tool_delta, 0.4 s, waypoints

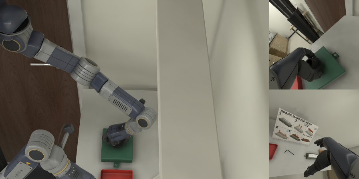R -120 1262 580, 0 100 0, 91 0 -42, 96, tips 15 -12 123, 21 106 124, 4 106 125, -13 107 122, -28 104 102. L -32 1613 968, 0 100 -1, 99 0 -10, 49, tips 20 -15 125, 24 -79 126, 5 -79 125, -10 -43 56, -22 -42 51. Base. Camera 1664, 2 79 61, 100 -2 0

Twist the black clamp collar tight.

R500501500 L499501500500502507499t500501500i500499500m500499500r500501500l500500500 B500500500
